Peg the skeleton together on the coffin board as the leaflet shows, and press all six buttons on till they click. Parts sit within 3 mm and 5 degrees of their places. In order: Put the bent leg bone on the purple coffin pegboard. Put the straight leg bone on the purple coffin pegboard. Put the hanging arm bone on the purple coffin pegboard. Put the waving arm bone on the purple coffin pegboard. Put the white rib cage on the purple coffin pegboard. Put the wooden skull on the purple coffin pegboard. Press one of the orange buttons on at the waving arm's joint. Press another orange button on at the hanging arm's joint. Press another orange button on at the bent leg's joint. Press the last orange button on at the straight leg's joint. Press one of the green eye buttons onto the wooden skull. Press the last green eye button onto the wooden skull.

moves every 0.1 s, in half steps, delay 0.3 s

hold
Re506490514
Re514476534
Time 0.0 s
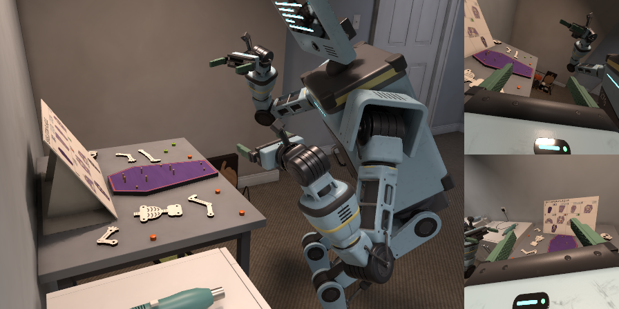C522 R495559583435507425424495565110e542621663 L520589491456507590588482544110e587650443

Re520466545
Re524462547
R499500501e524460544
Re517470531
hold
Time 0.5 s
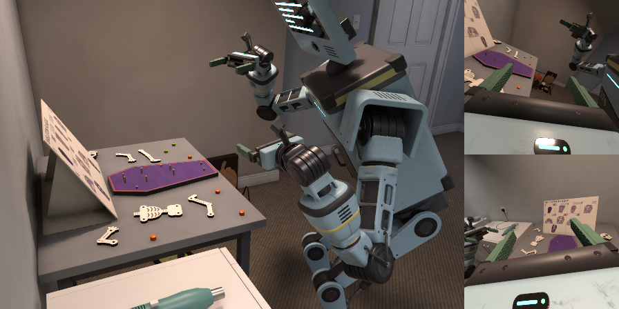C522 R495559583435507425424495565110e545617669 L520589491456507590588482544110e587650443

hold
hold
B500501502
B501504510
B503509523
R500500497 B504514536
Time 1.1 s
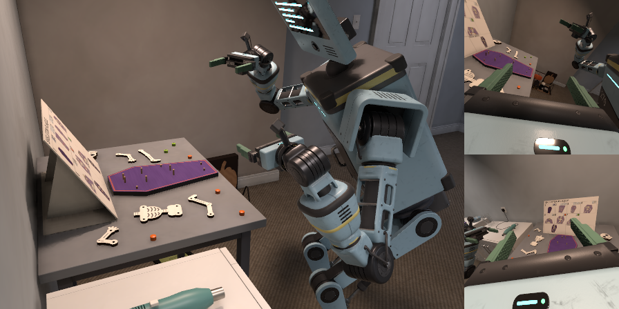C522 R495559583435507424424495565110e548611675 L520589491456507590588482544110e587650443

B505519547
B506523557
B507526565
B507528571
B507529574
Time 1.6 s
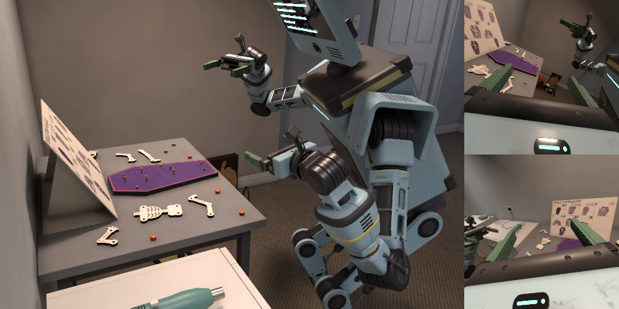C522 R491559565443507418418495557110e535611662 L526589476447507585583482553110e596650435

B507530576
B507530576
B507529573
B507527568
B506525562
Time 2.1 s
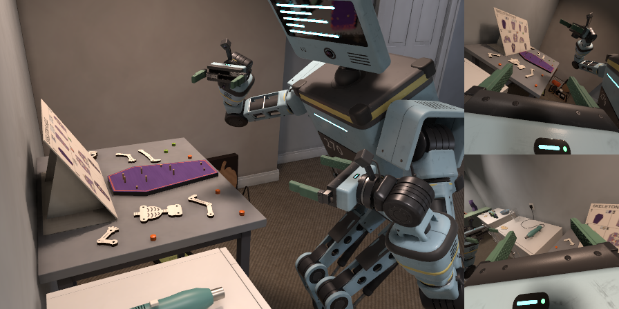C522 R490559516467507406406495533110e506611621 L547589439427507568566482573110e626650418

B505521553
B504517543
B503512531
B502507519
hold
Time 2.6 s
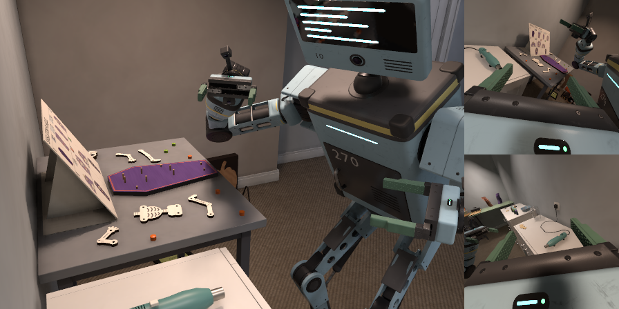C522 R500559471491507401401495509110e491611577 L574589410413507548546482587110e656650410

hold
hold
hold
hold
R496522510500500500460
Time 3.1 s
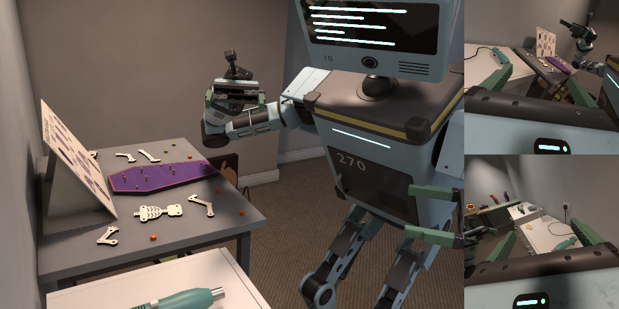C522 R505559461497507400400495503110e488611566 L582589405410507542541482590110e664650409

R489546523503500500460
R483566534510498499460
R483580540516496499460
R481592544521496499460
R480596545527496499470
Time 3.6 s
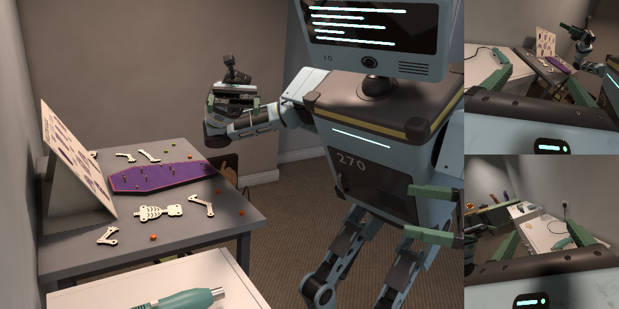C522 R503564463497508400400495503087e490613571 L582589405410507542541482589110e664650409

R480596545531494500500
R480598545533494499500
R479598547535494499500
R480598548534492500500
R480598548534492500500
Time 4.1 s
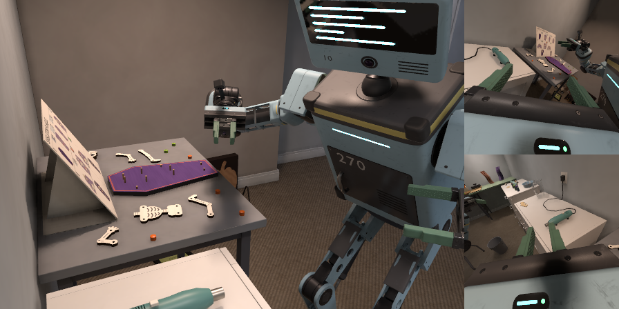C522 R498588474501529404400496498028e500611594 L582589405410507542541482589110e664650409

R479598549534494500500
R479594549533494502500
R480590548528494503500
R481580541523496503500
R484570535518496501500
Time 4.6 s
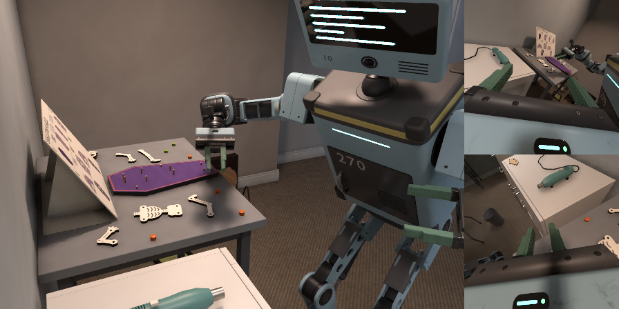C522 R493614487507557418400498490028e506604605 L582589405410507542541482589110e664650409

R487554530513498501500
R490540521
R494522511503500500500
hold
hold
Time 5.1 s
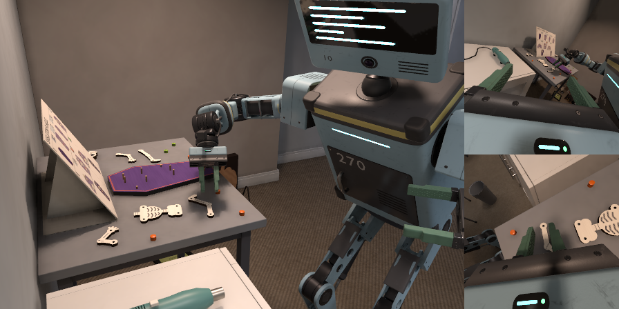C522 R488635498509571431401499486028e509602609 L582589405410507542541482589110e664650409

R503512492
R506528486
R506536486501498499500
R504538490
R501536493
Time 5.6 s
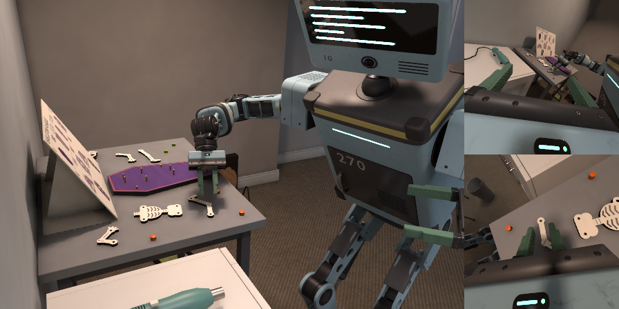C522 R488638499509572431401499486028e509603609 L582589405410507542541482589110e664650409

R500530497
R500516500
hold
hold
R500500500
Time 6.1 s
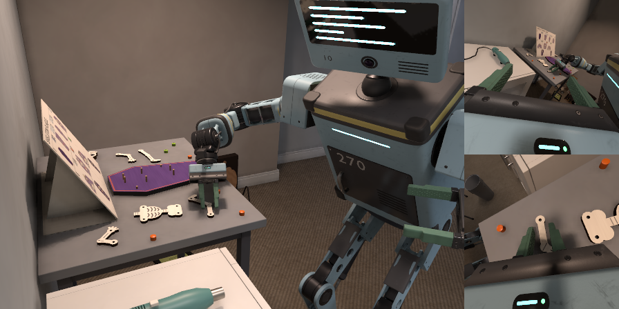C522 R489648496510572432401500485028e509610606 L582589405410507542541482589110e664650409

R500500500500500500471
hold
hold
hold
R500498500
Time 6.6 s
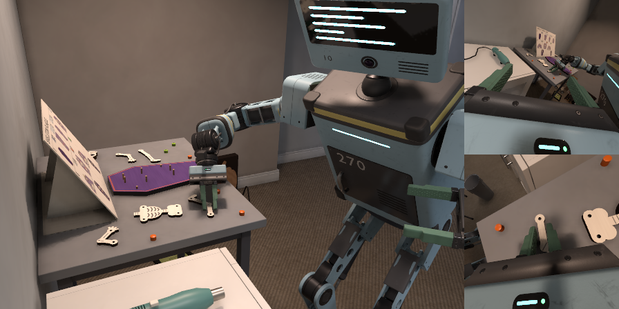C522 R489648496510572432401500485014e510610606 L582589405410507542541482589110e664650409

R500480500
R499458501500504500500
R490442510500522500500
R486438517500536500500
R487450521500538500500e517466528
R483466525500538500500e530528518
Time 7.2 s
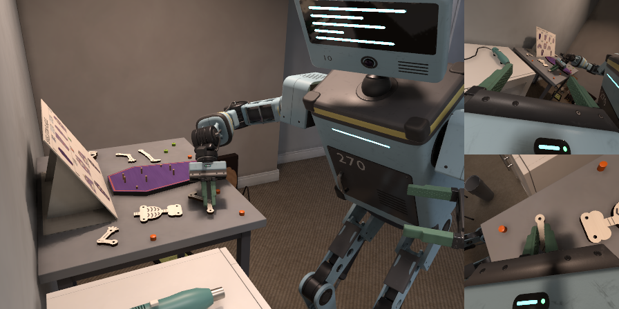C522 R489644496509573432401500486012e509607607 L582589405410507542541482589110e664650409

R477476531500538500500
R469480540500544500500
R459486549500554500500
R448492555500560500500
R438498556500562500500
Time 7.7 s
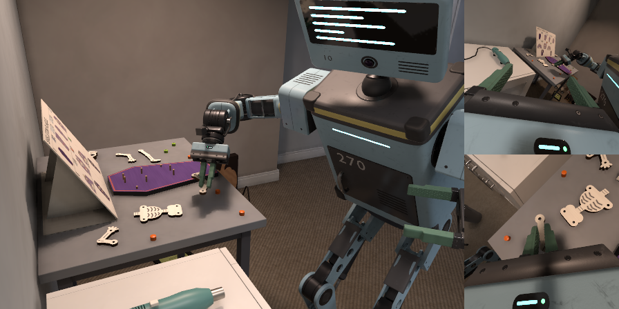C522 R484632503485572433402500521012e514604613 L582589405410507542541482589110e664650409

R436500555501562501500
R440502556501562501500
R450502558501562501500
R459502561500562500500e490488499
R467504566500562500500e490482499
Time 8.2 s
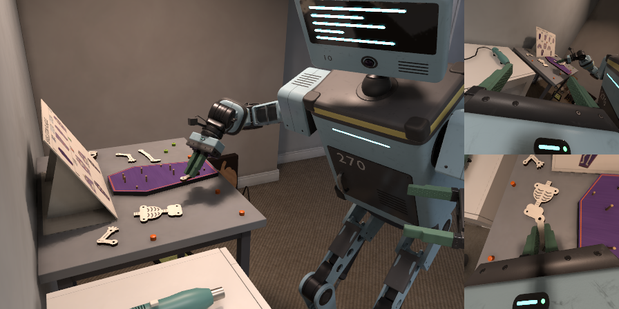C522 R469630518452572450428500569012e521613614 L582589405410507542541482589110e664650409

R476508569503562500500e490492496
R487516572503560500500e499506496
R496522575500556500500e510514499
R505526562500542500500e518520501
R513524544501526499500
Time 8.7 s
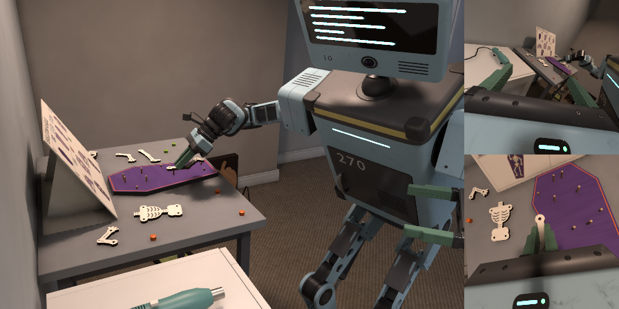C522 R459630535432572484477500597012e520612613 L582589405410507542541482590110e664650409

R513516524501512499500
hold
R501502501
hold
hold
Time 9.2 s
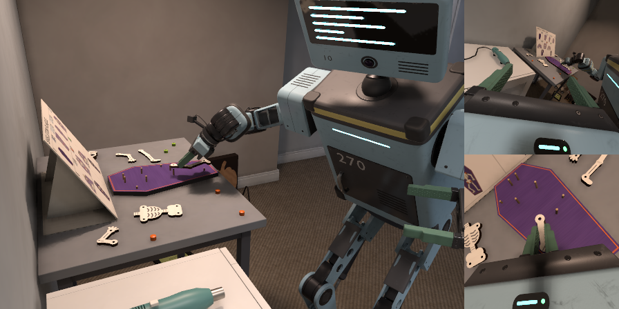C522 R460636549431572507511500599012e524617614 L582589405410507542541482589110e664650409

R494500500
R487500499
R487504501500502500500
R493506504
R501508504500502500500
R508506503500502500500
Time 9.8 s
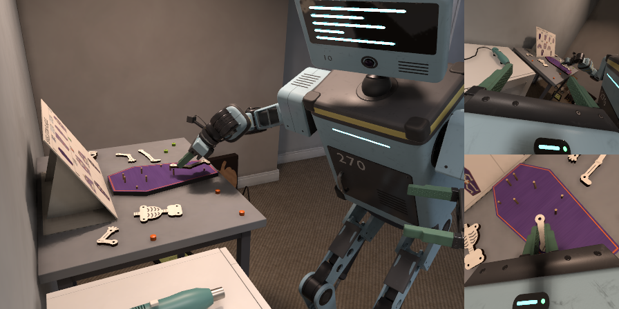C522 R459636549431572507511500599012e524617614 L582589405410507542541482589110e664650409

R507508501
R503508500
R500512500
R500514500
R501520501
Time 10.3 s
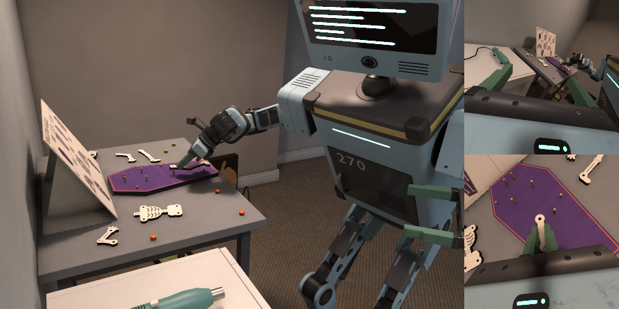C522 R459638550431572508512500599012e525618614 L582589405410507542541482589110e664650409

R499522501501502499500
R497522500
R500518500500500500500
R500514500
hold
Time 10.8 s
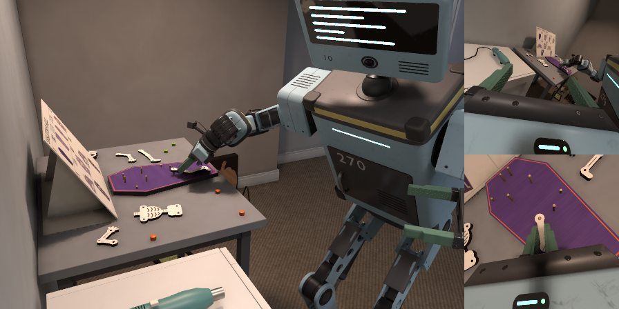C522 R459642550431572509513500599012e526619614 L582589405410507542541482589110e664650409

hold
R500502500500500500516
hold
hold
hold
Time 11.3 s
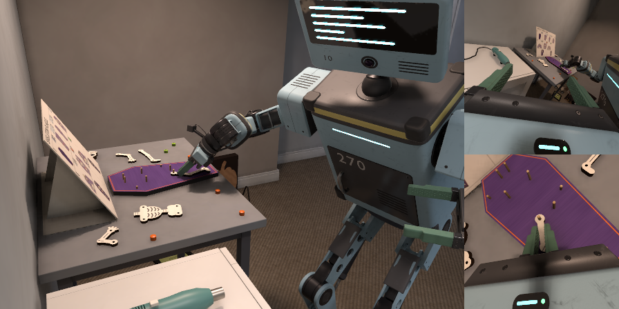C522 R459644550431572509513500599012e527620614 L582589405410507542541482589110e664650409

hold
R497482500
R493456504500502500500
R482438521500510497500
R467434544499518493500e473466501
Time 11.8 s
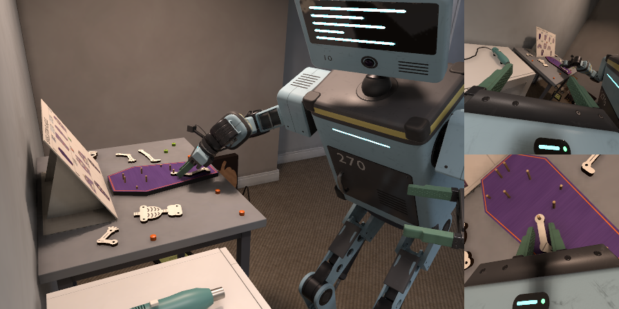C522 R459644550431572509513500599028e527620614 L582589405410507542541482589110e664650409

R452450565497526492500e477454508
R440472579496534490500e483464506
R433488586496538490500e482474499
R432496587496538490500
R433498589496540490500
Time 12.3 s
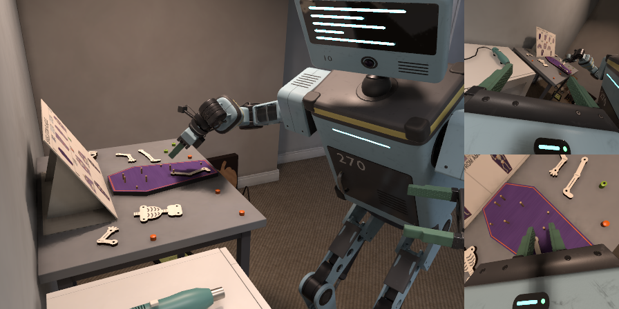C522 R451630561437575518528500596028e521613615 L582589405410507542541482589110e664650409

R435500587493540490500
R436504586492538491500
R436512583493536493500
R440520576494530494500
R449526565496524496500
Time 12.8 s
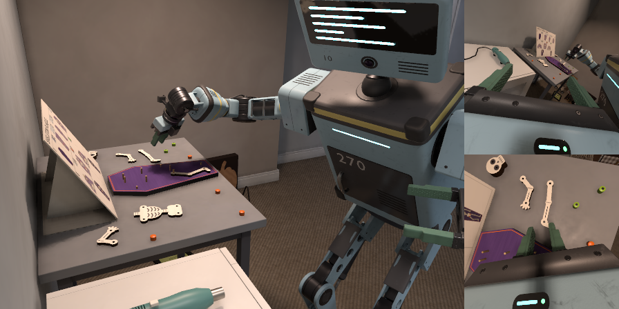C522 R433630584455583534561501580028e515605613 L582589405410507542541482589110e664650409

R460528551497518497500e479468487
R470526538499510501500e489486491
R483520520499504501500e496496496
R494510508
hold
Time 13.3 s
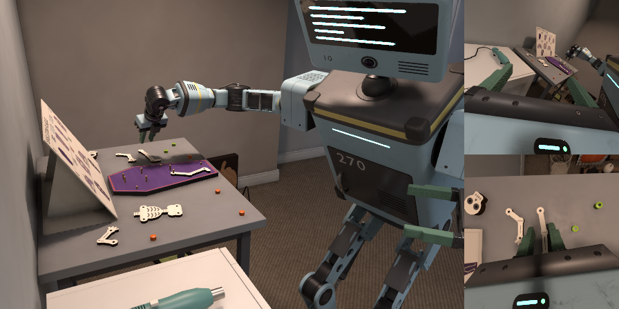C522 R420636601468587539577500563028e508593610 L582589405410507542541482590110e664650409

hold
hold
Re500514497
Re501536493
Re499548487
R500502500e499548484
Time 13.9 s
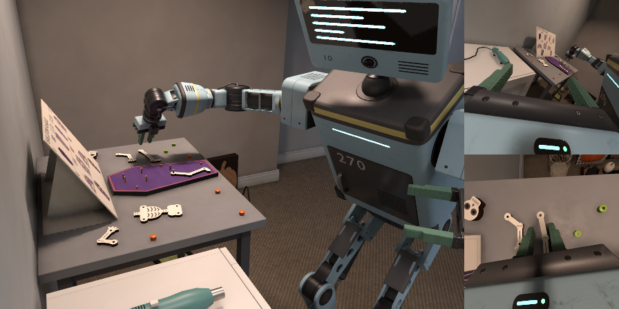C522 R418638603468587538578501563028e507593610 L582589405410507542541482589110e664650409

Re499540484
hold
hold
hold
R497516506501500499500
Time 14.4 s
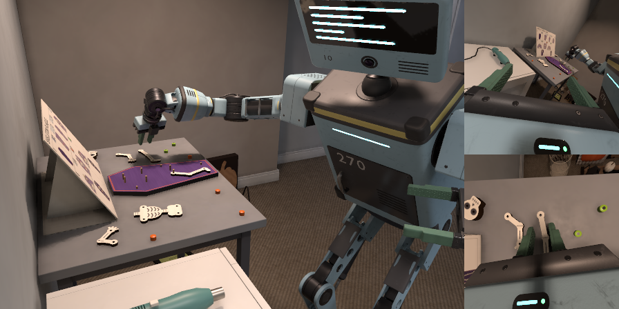C522 R418638603468587538578501563028e507603607 L582589405410507542541482589110e664650409

R493532510503500497500
R491540508
R494538506501498499500
R497536503
R499530501
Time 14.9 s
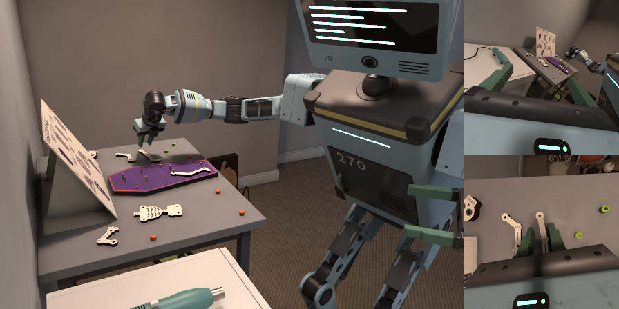C522 R417641604469587539578499563028e507605606 L582589405410507542541482589110e664650409

R500516500
hold
R500500500
hold
R500500500500500500472
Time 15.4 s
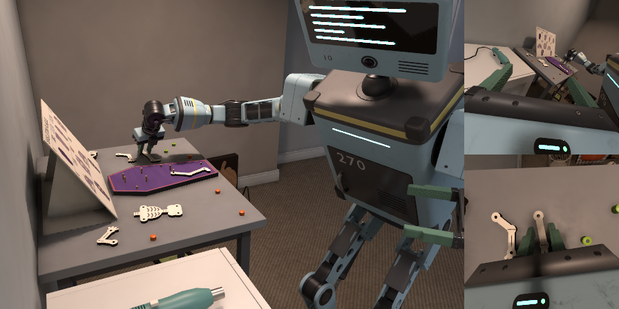C522 R417649605469587539577498564028e507607605 L582589405410507542541482589110e664650409

hold
hold
hold
R500496500
R500480500
R501460499500498500500e499490504
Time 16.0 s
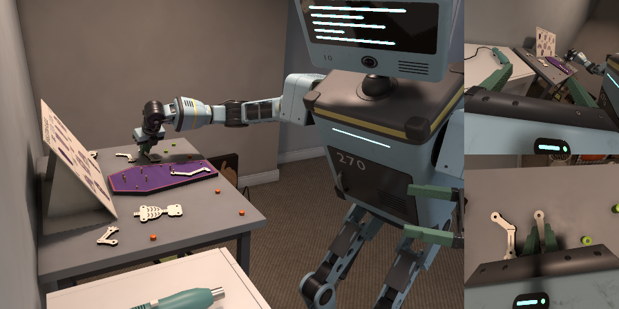C522 R417649605469587539577499564012e507608605 L582589405410507542541482589110e664650409

R506440489500484500500
R516432473500466500500
R530438456500452500500
R543456444500444500500
R550476442500442497500
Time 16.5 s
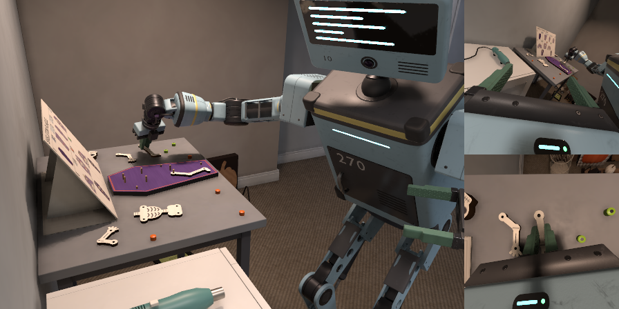C522 R417642604467587538574499567012e508605607 L582589405410507542541482589110e664651409

R551490441500440497500
R551498441500440500500
R551502441500442500500
R551504441499442499500
R554504438499440499500
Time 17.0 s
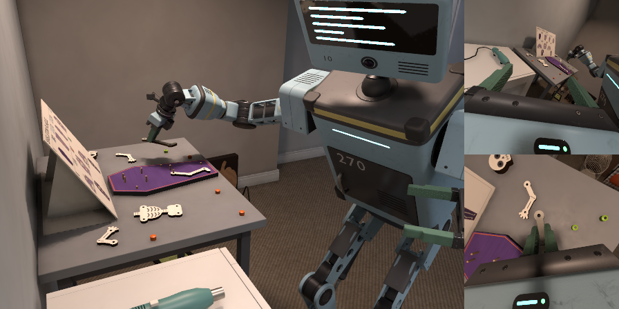C522 R428631590453587518533498594012e518611612 L582589405410507542541482589110e664650409

R558508437499440499500
R560512438499444499500
R557518441499452499500
R550522448499460499500
R538524462499474499500
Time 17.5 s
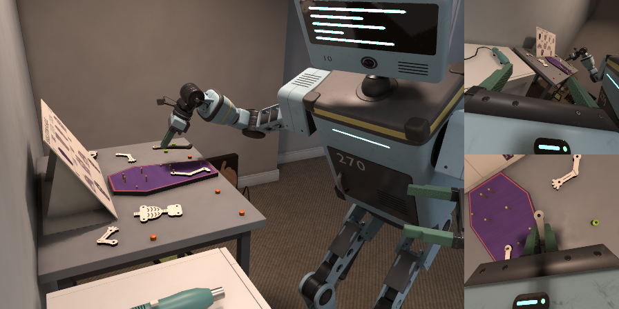C522 R443631574451587491478498598012e527621614 L582589405410507542541482589110e664650409

R527522473499484499500
R514514486
R504506496
hold
hold
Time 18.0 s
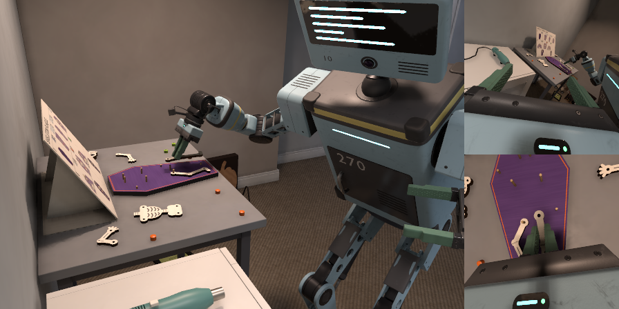C522 R455636562457587475449499586012e533626614 L582589405410507542541482589110e664650409

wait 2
R501506504501500501500
R503510508
R501512507501500501500
R500510503
R500512500
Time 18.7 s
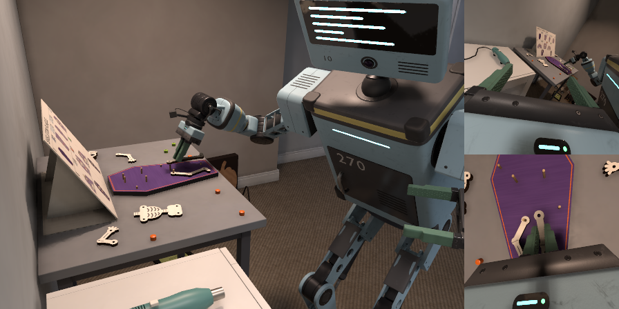C522 R456638562457587475448499586012e534626614 L582589405410507542541482589110e664650409

R499516499
R500518500
R500518500
R500516500
R500516500
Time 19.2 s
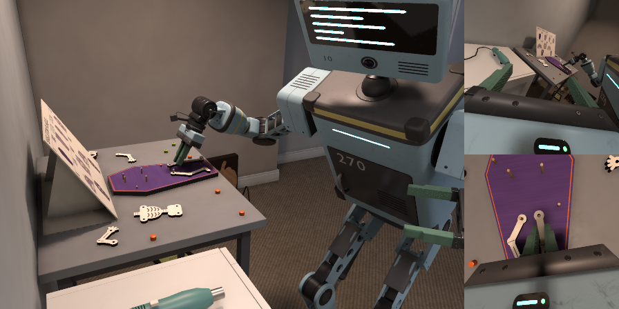C522 R455642563457587476448498586012e536628614 L582589405410507542541482589110e664650409

hold
hold
R500502500500500500516
hold
hold
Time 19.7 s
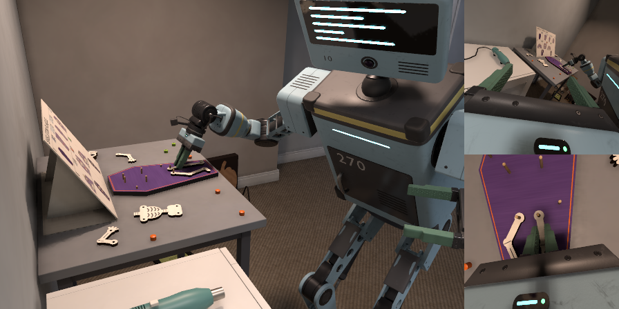C522 R456645563457587476448498586012e538629614 L582589405410507542541482589110e664650409

hold
R500496500
R499476501
R493454504499502501500
R472440517497510506500
R449438531496520510500
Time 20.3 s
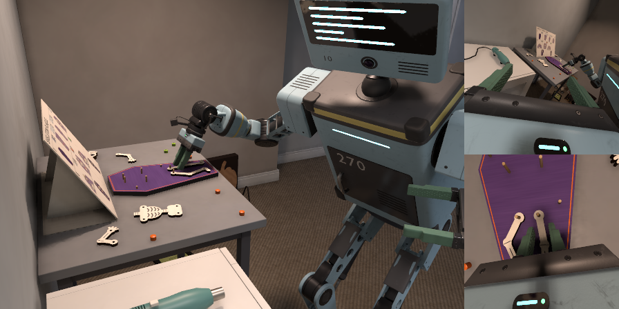C522 R456645563457587476448498586028e538629614 L582589405410507542541482589110e664650409

R428454544494528514500
R414476552491532517500e477498489
R408490558491534520500e480504486
R408498561494536520500e482502487
R409500562497538523500
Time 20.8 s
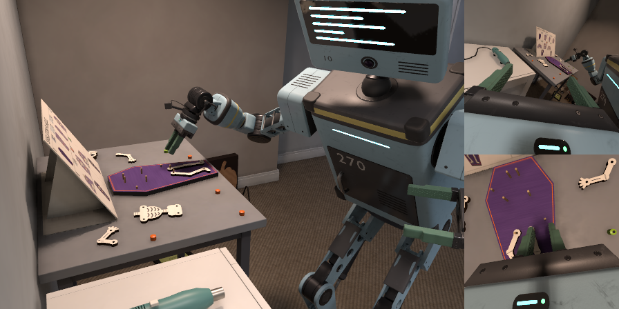C522 R443631571446582480463498593028e530624613 L582589405410507542541482589110e664650409

R409502562497538523500
R411508561499536521500
R415514559500534520500
R428522552501528518500
R440526542501520513500
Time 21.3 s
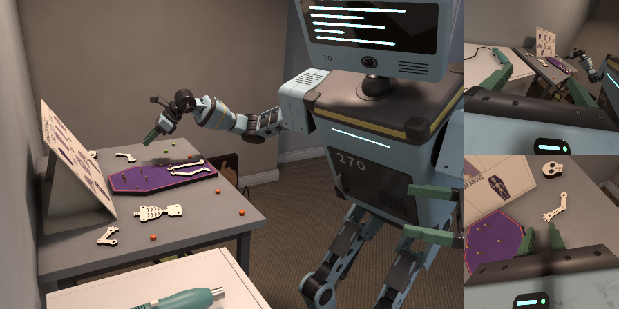C522 R421630585430571496493499600028e525624610 L582589405410507542541482590110e664650409

R456528532501514507500
R469524523501508507500
R484514510501504504500
hold
R500500500
